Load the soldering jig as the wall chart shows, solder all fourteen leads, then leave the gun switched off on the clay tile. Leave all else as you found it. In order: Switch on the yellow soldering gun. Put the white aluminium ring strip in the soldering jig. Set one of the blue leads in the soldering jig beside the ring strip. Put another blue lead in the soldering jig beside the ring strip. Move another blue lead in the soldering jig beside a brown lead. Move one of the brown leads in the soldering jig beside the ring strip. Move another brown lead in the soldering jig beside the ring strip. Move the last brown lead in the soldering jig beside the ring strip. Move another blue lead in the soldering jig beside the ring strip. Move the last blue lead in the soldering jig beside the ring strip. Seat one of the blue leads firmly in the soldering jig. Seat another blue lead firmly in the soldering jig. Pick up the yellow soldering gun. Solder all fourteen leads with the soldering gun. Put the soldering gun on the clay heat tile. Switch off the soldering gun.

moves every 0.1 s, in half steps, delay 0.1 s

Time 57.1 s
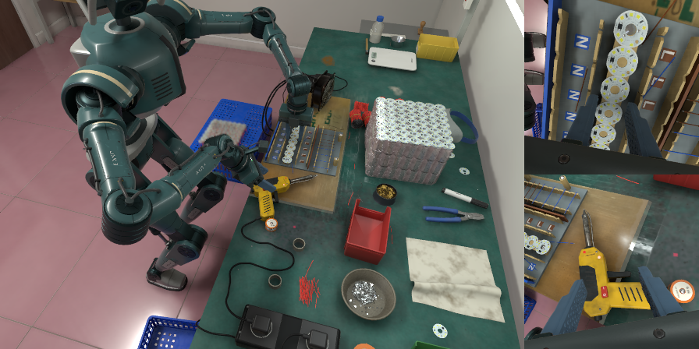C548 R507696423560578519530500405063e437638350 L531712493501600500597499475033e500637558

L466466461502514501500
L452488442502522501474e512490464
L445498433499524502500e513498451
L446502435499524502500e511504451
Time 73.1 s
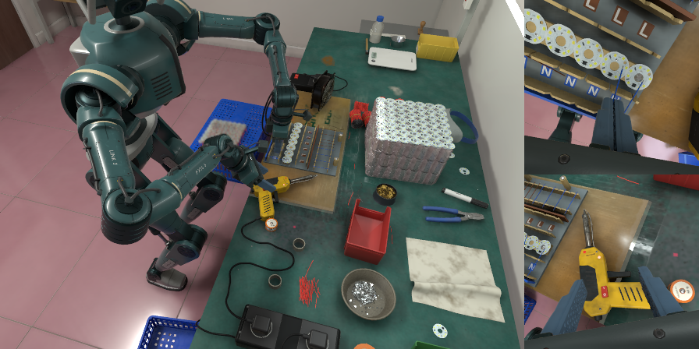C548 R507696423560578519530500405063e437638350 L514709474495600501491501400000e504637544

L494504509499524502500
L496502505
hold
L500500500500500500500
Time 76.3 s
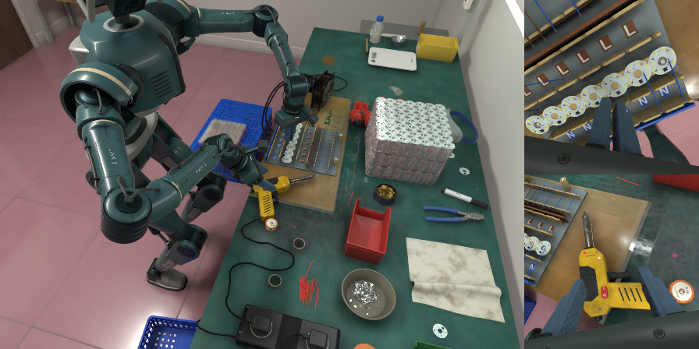C548 R507696423560578519530500405063e437637350 L526708486497600503413499450005e502633552

L540498529496566499500e496498516
L540500529496564499500e497498514
L541500527499564497500e499498508
L541502527499566497500e496502511
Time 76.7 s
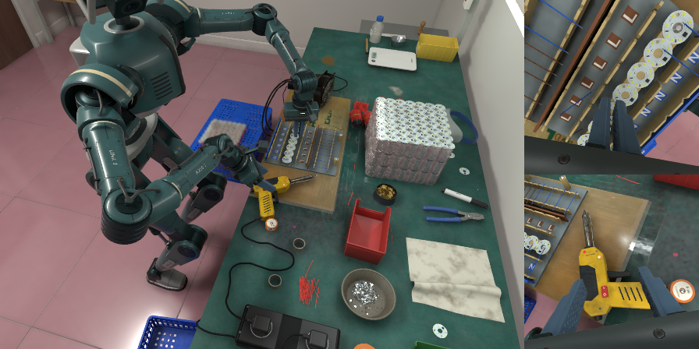C548 R507696423560578519530500405063e437638350 L535708493498600502400498495005e502633555

L540504529498566499500e497504507
L537506530498562499500e497500507
L531510525498554499500
L526504517499540497500
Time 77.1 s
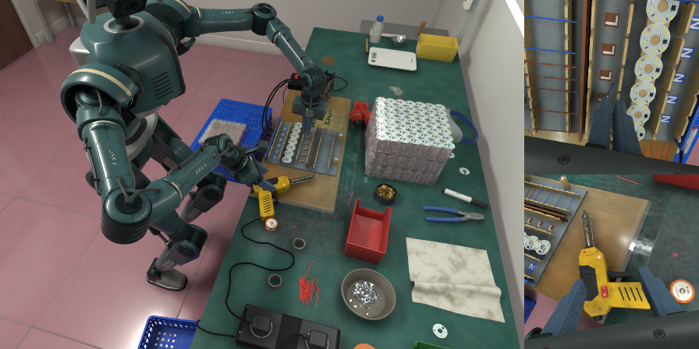C548 R507696423560578519530500405063e437638350 L543709499499600501408499540005e501634556

L515502510499526497500
L507502505498512499500
L502502501500504500500
hold
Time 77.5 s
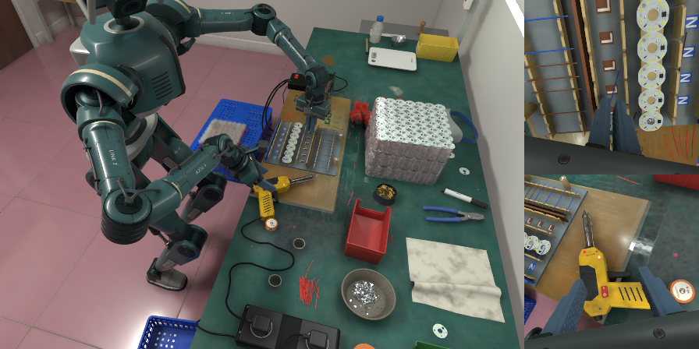C548 R507696423560578519530500405063e437638350 L545710501500600500416500554005e501634557

L500500500
hold
hold
hold
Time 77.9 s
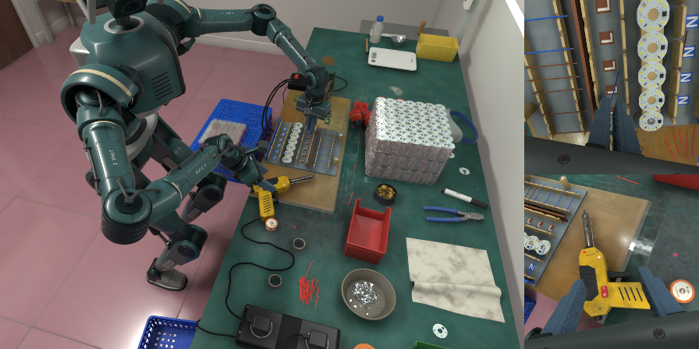C548 R507696423560578519530500405063e437638350 L545710501500600501416500555005e501634557

L498504499
L498508499499498502500
L498516499
L500522500
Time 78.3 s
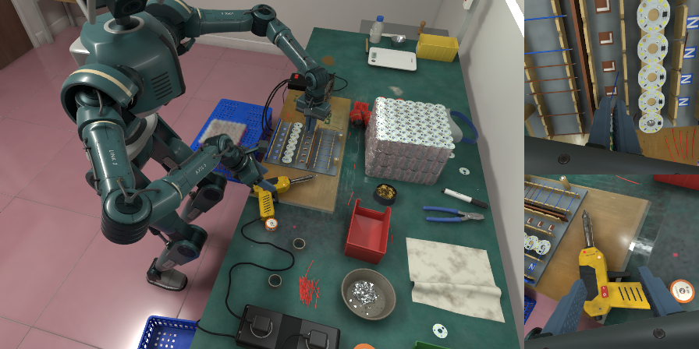C548 R507696423560578519530500405063e437638350 L545710501500600501416500554005e501635557

L500524500
L501520498
L501514498
L500510500
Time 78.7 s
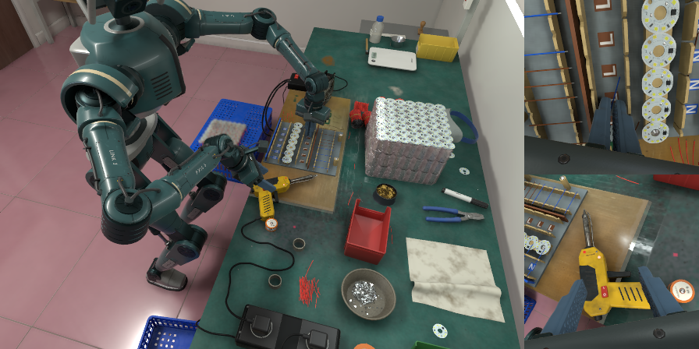C548 R507696423560578519530500405063e437638350 L545715500499600500416499554005e501637556

hold
L500502500
hold
L500502500500500500497
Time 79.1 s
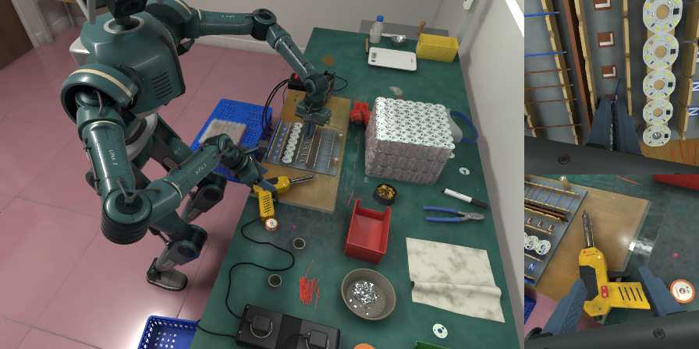C548 R507696423560578519530500405063e437638350 L545716500500600500416499554005e501638556

hold
hold
hold
L500500500
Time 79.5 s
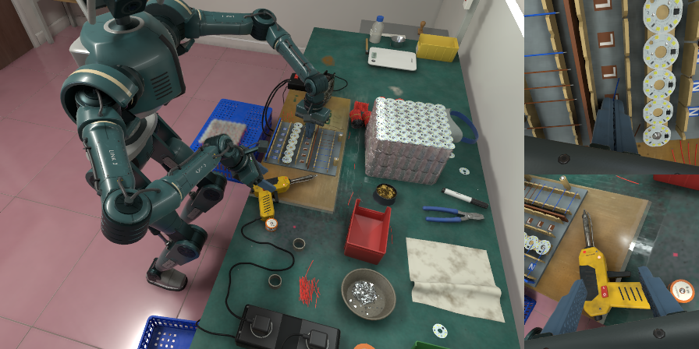C548 R507696423560578519530500405063e437638350 L545716500500600500416500554000e501638556

L500496500
L500488500
L502480501
L502478501
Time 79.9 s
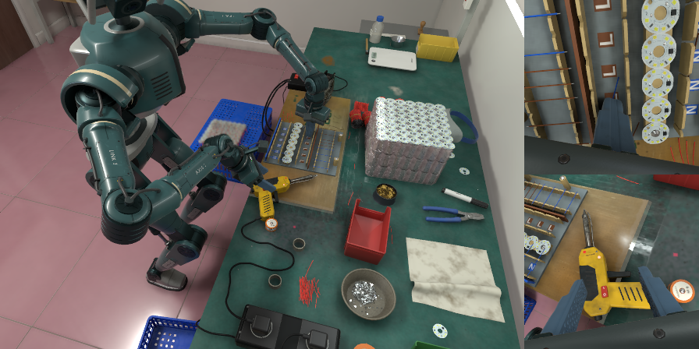C548 R507696423560578519530500405063e437638350 L545715500500600500416499554000e501638556

L500486500
hold
hold
hold
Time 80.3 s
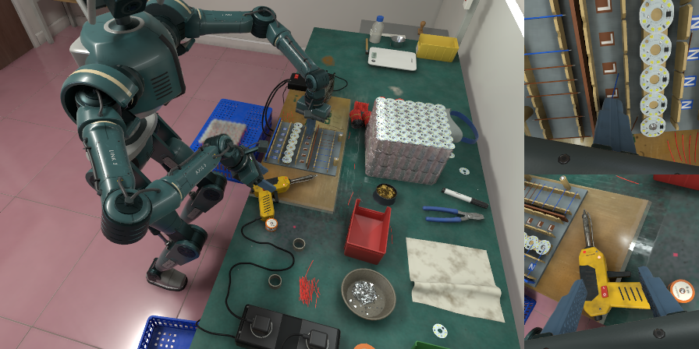C548 R507696423560578519530500405063e437638350 L545712500500600500416499554000e501636557

L500492500
L502486501
L502488501
L499494502500500500508
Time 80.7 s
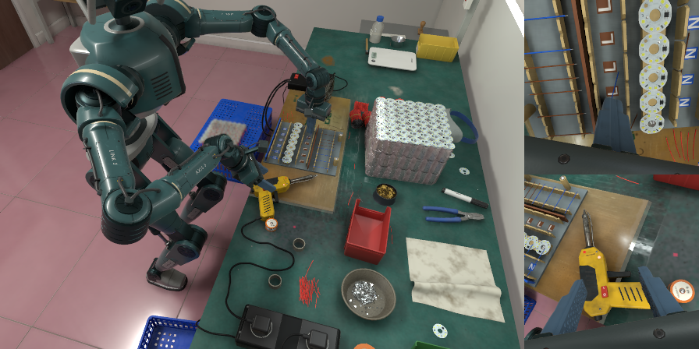C548 R507696423560578519530500405063e437638350 L545711500500600500416499554000e501636557

hold
hold
hold
hold
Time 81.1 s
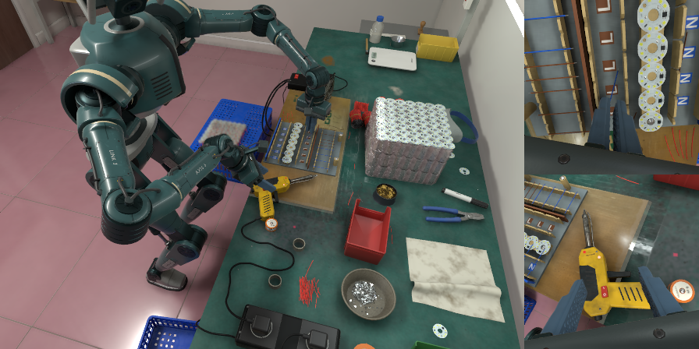C548 R507696423560578519530500405063e437638350 L545710501500600500416500554006e501635557

hold
hold
hold
L499502502
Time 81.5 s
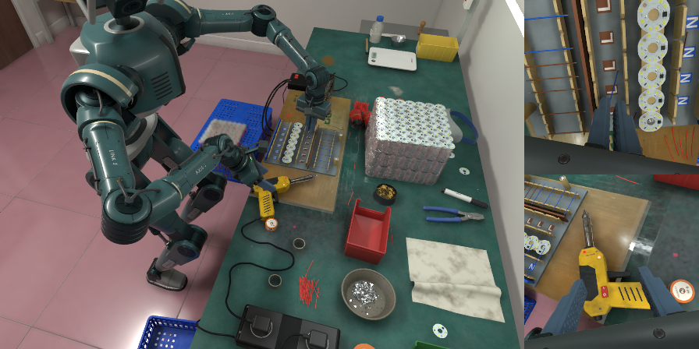C548 R507696423560578519530500405063e437638350 L545710501500600500416499554006e501635557

hold
hold
hold
hold
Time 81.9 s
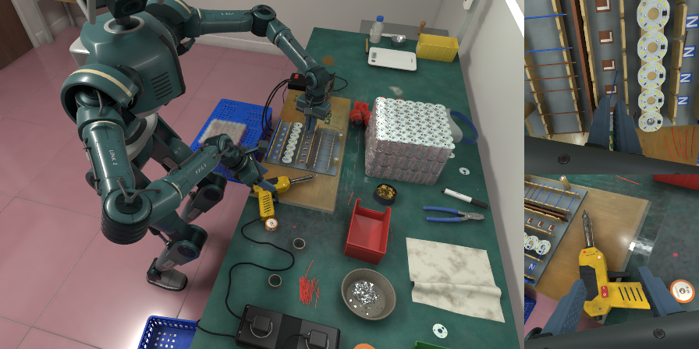C548 R507696423560578519530500405063e437638350 L545710501500600500416499554006e501635557

hold
L500514500
L502526501
L502530501
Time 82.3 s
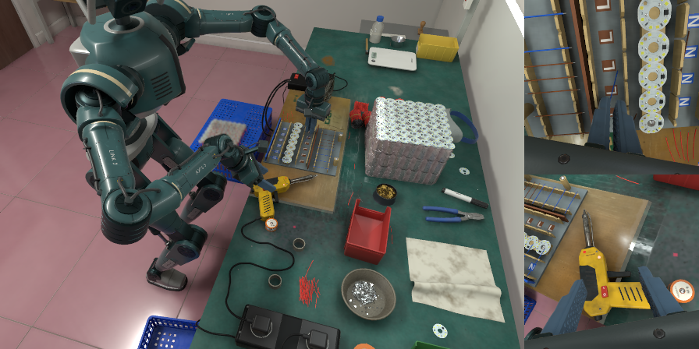C548 R507696423560578519530500405063e437638350 L545712501500600500416499554006e501636557

L500522500
L500516500
L501510498
L501506498
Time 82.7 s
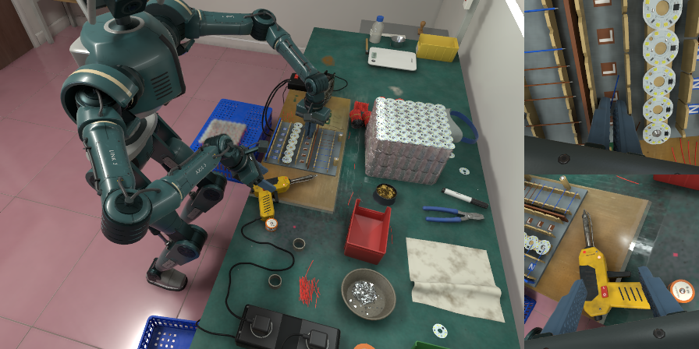C548 R507696423560578519530500405063e437638350 L546716501499600500416499554006e501639556

hold
L500506500498498499497
hold
L500504500500500500500
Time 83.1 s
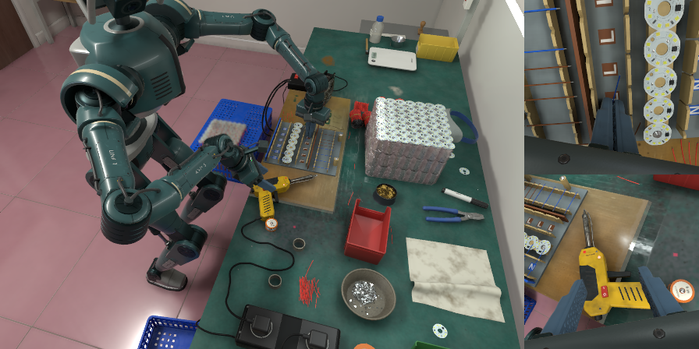C548 R507696423560578519530500405063e437638350 L546716501500600500415500553001e501639556

L500502500
L499496502
L499488502
L500478500
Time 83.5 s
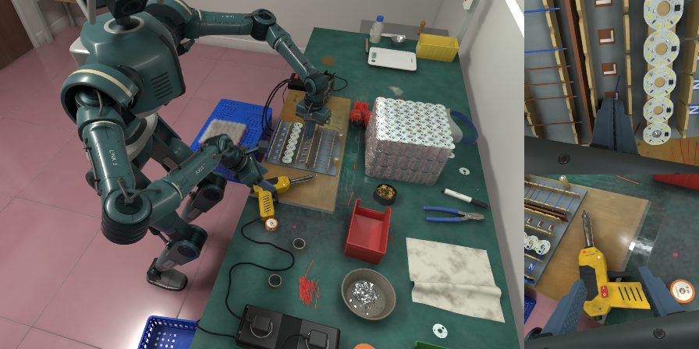C548 R507696423560578519530500405063e437638350 L546716501500600500415500553000e501639556

L501474498
L501482498
L500494500
hold
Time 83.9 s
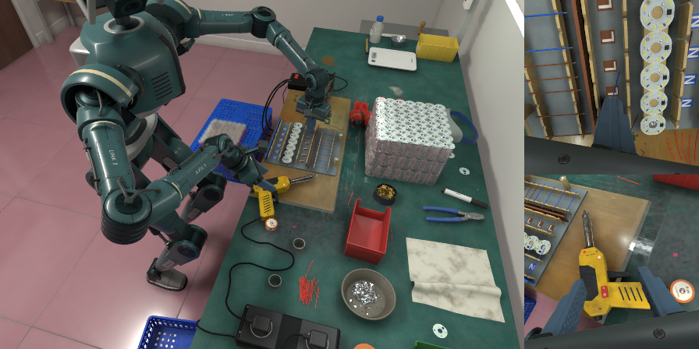C548 R507696423560578519530500405063e437638350 L546712501500600500415500553000e501637557

hold
hold
L500494500
L498488499500500500508
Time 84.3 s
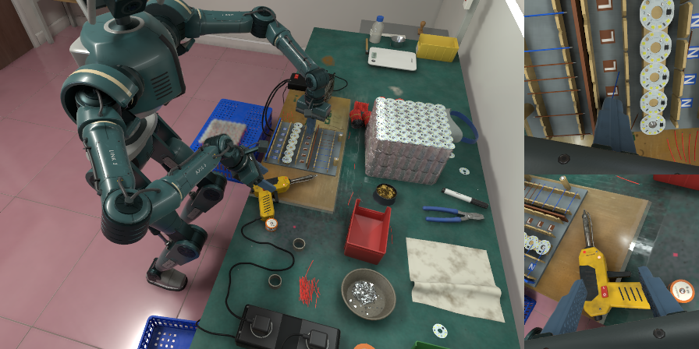C548 R507696423560578519530500405063e437638350 L546712501500600500415500553000e500637557

hold
L500496500
hold
hold
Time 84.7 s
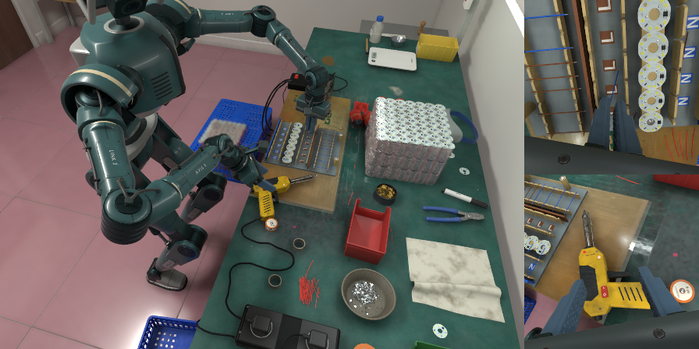C548 R507696423560578519530500405063e437638350 L545710501500600500415500553006e500636558

hold
hold
hold
L500514500500498500500
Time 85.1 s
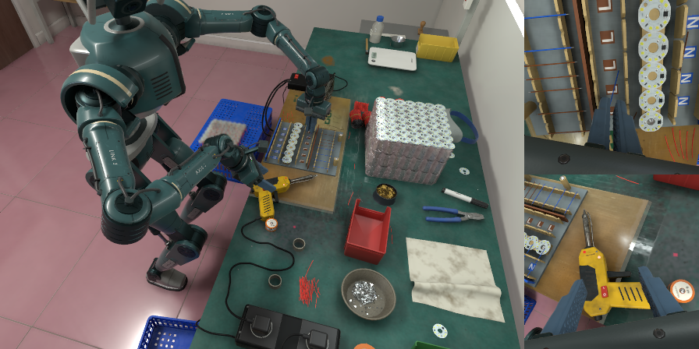C548 R507696423560578519530500405063e437638350 L545710501500600500415500553006e500636558

L500528500
L500530500
L501524498
L501516498
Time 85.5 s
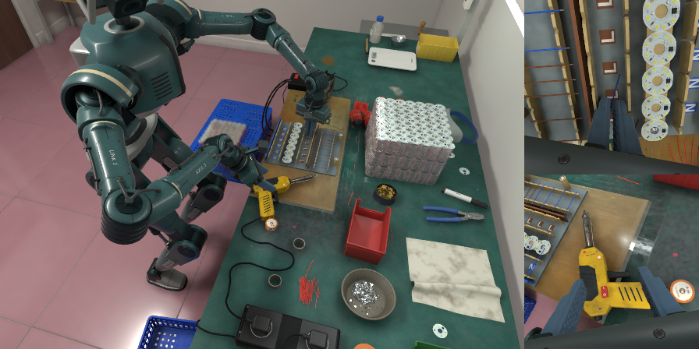C548 R507696423560578519530500405063e437638350 L546715501500600500415500553006e500638557

L500512500
hold
L502504501500500500497
hold
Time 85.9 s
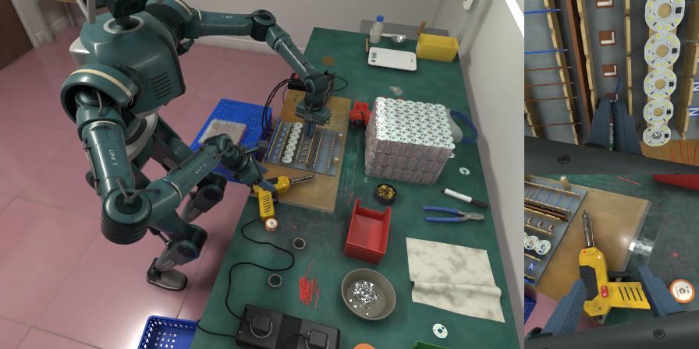C548 R507696423560578519530500405063e437638350 L545716501500600500415500553006e500639556

hold
hold
hold
hold
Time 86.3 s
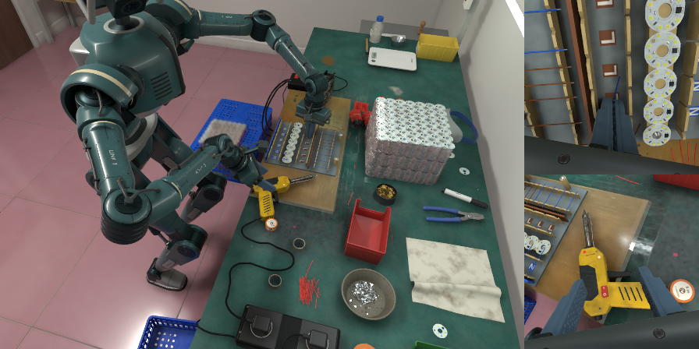C548 R507696423560578519530500405063e437638350 L546716501500600500415500553001e501639556

hold
L497500501
L497496501
L500488500
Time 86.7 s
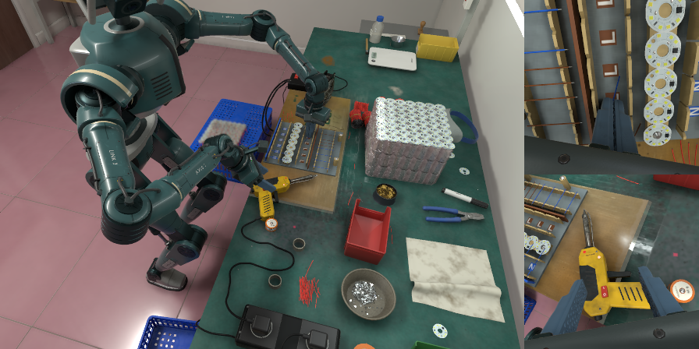C548 R507696423560578519530500405063e437638350 L546716501500600500415500553000e501639556

L500482500
L500478500
L500488500
hold
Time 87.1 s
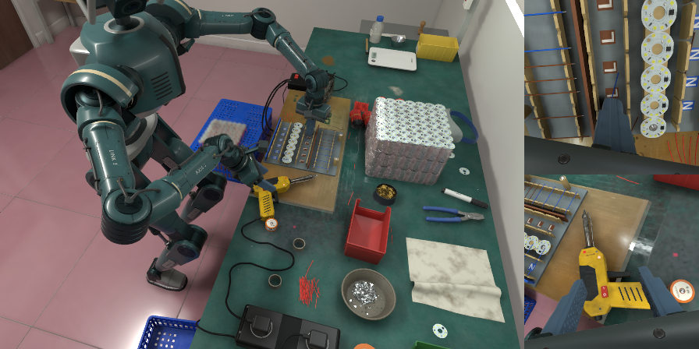C548 R507696423560578519530500405063e437638350 L545713501500600500415500553000e500638557

hold
hold
L500492500
L500486500
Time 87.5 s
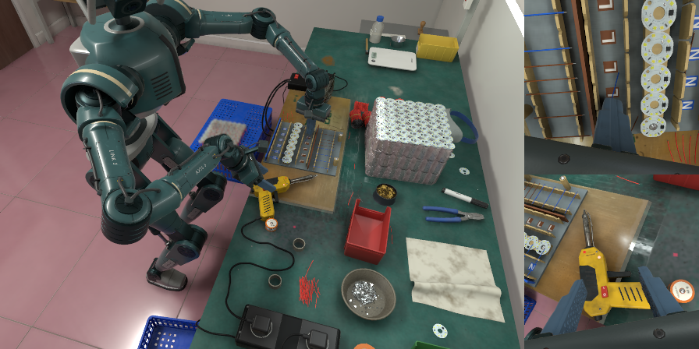C548 R507696423560578519530500405063e437638350 L546712501500600500415500553000e500638557

L500486500
L497492501500500500508
hold
hold
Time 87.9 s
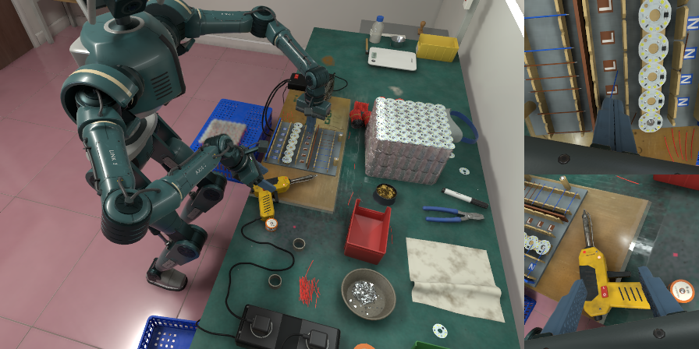C548 R507696423560578519530500405063e437638350 L545710501500600500415500553004e500637558

hold
hold
hold
hold
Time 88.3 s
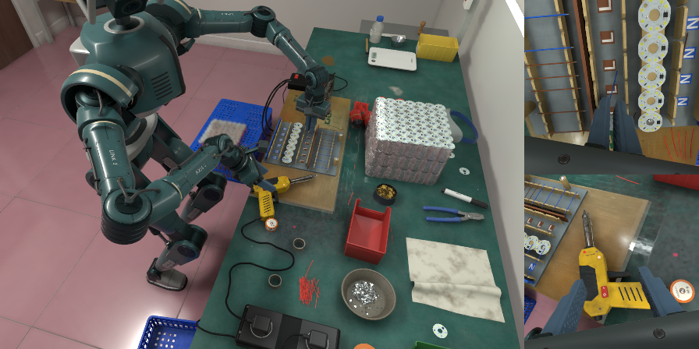C548 R507696423560578519530500405063e437638350 L545710501500600500415500553006e500636558

hold
L500516500
L501528498500498500500
L501530498
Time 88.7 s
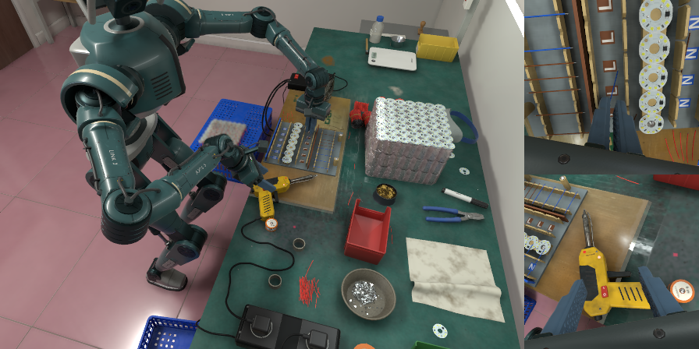C548 R507696423560578519530500405063e437638350 L545711501500600500415500553006e500637558

L503522499
L501516498
L500512500
L502506501
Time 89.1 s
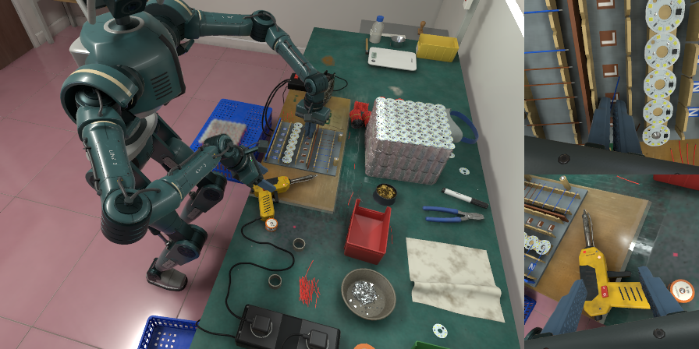C548 R507696423560578519530500405063e437638350 L545716500500600500415500552006e500640556

L502504501500500500497
hold
hold
hold
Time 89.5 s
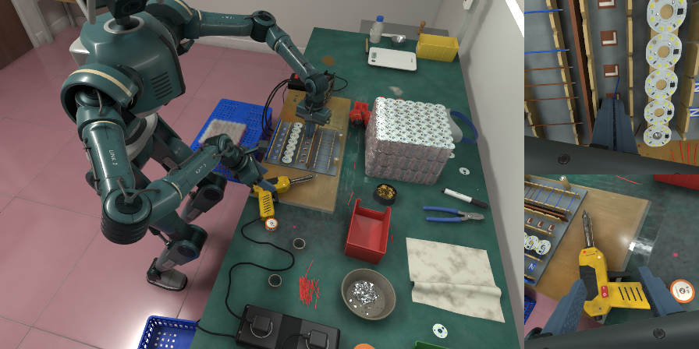C548 R507696423560578519530500405063e437638350 L546716500500600500415500552001e500640556

hold
L499500502
L499496502
L500488500
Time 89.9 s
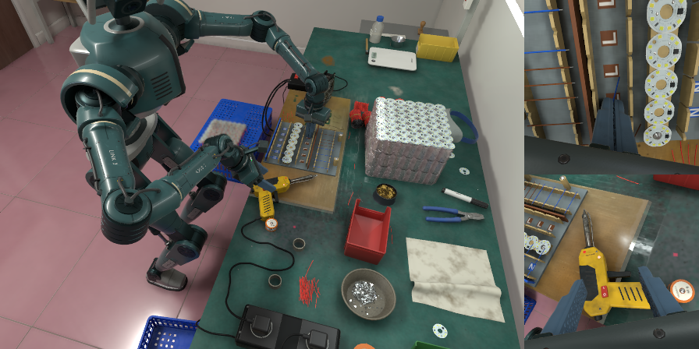C548 R507696423560578519530500405063e437638350 L546716501500600500415500552000e500640556

L500478500
L500472500
L500472500
L500482500
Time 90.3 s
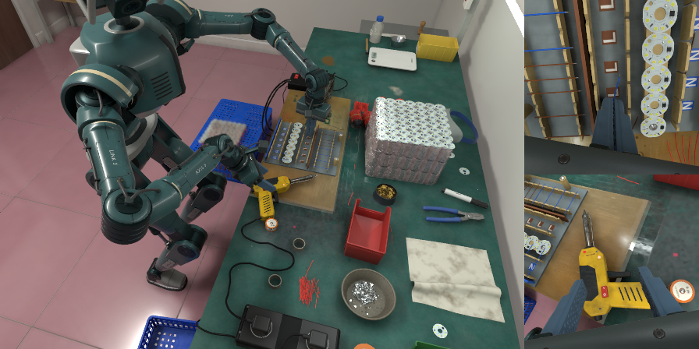C548 R507696423560578519530500405063e437638350 L546711501500600500415500552000e500638557

hold
L500500500
hold
hold
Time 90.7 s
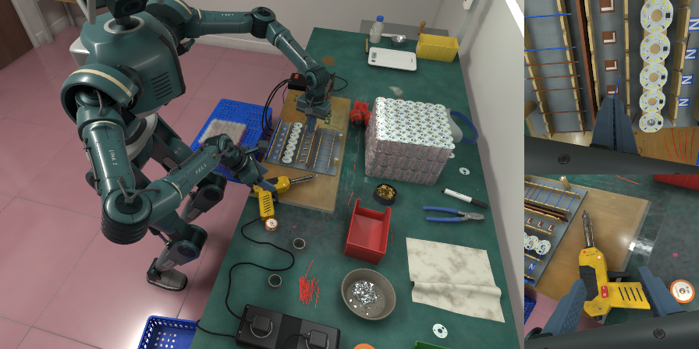C548 R507696423560578519530500405063e437638350 L546710501500600500415500552000e500637558

L497494501500494500500
L493490501500484500500
L486490503502466501500e500486506
L478496506504448501500
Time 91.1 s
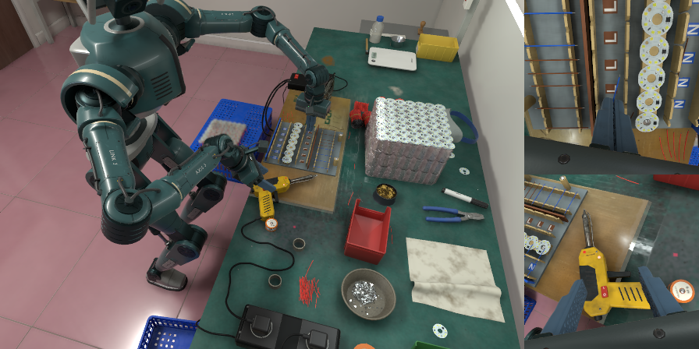C548 R507696423560578519530500405063e437638350 L545709501500600500411500545000e500637558

L474498507504438501500
L471500508502432501500
L471500508501430503500
L471500508503430503500
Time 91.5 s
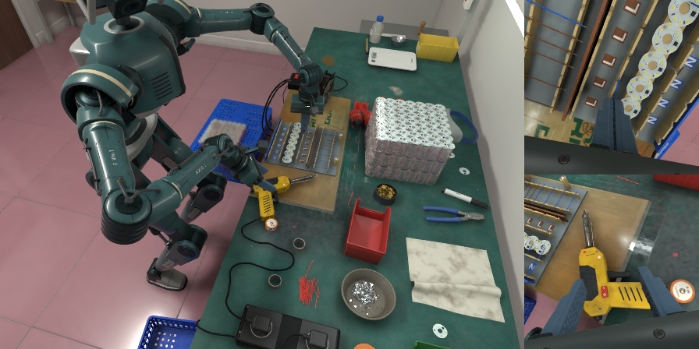C548 R507696423560578519530500405063e437638350 L540708502499600502400499507000e499635561

L469500507504430501500
L471500508504428501500e495496513
L471500508504428501500e495494513
L472500506502428501500e494496515
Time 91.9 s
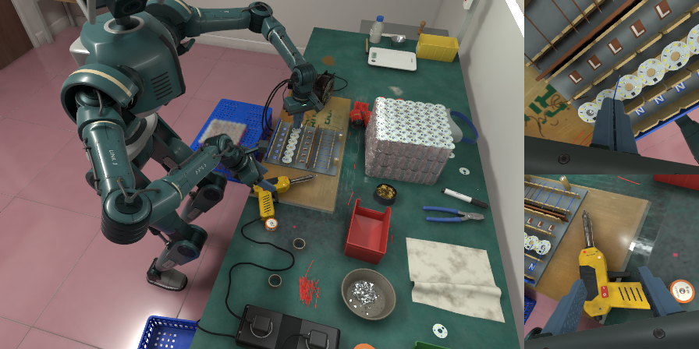C548 R507696423560578519530500405063e437638350 L533708504497600503413499451000e498636564

L469502507502430501500
L469504507503430503500
L472506506503434503500
L474508505502440501500
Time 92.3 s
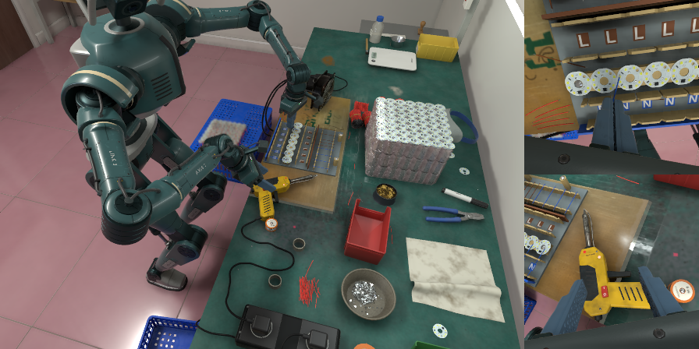C548 R507696423560578519530500405063e437638350 L527709505495600503448500414000e496636568

L481506503502456501500
L488504504502472501500
hold
L500500500500496500500
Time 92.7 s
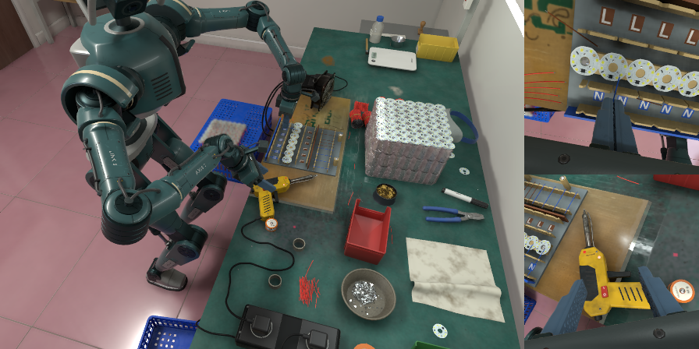C548 R507696423560578519530500405063e437638350 L523710506494600503474501403000e495637570

hold
hold
hold
hold
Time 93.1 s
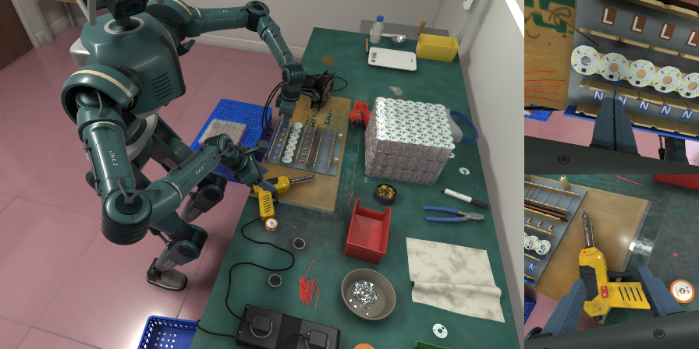C548 R507696423560578519530500405063e437638350 L523710506494600502475501403000e495637570

hold
L499510502
L499520502
L497518501
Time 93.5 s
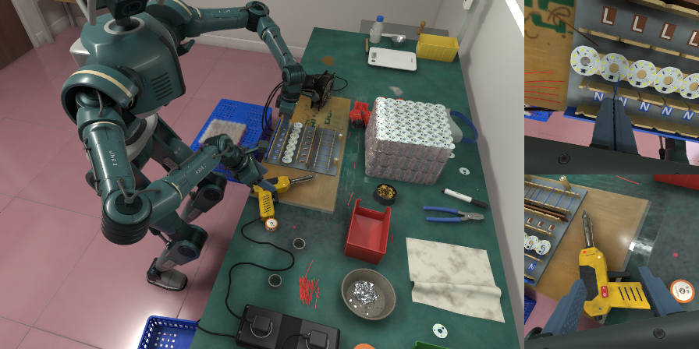C548 R507696423560578519530500405063e437638350 L523711506494600502475501403000e495637570

L496508500
L496504500
hold
hold
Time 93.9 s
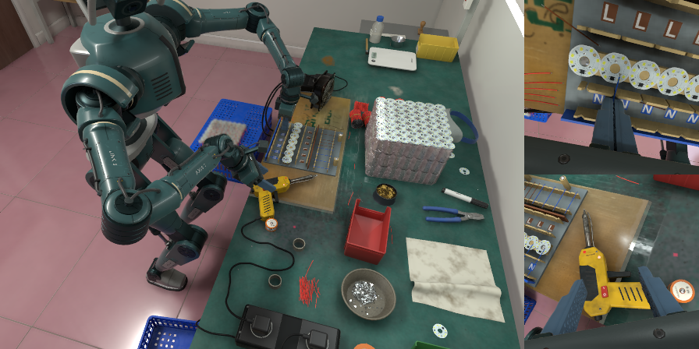C548 R507696423560578519530500405063e437638350 L523713506494600502475501403000e495638570

L500502500500500500508
hold
hold
hold
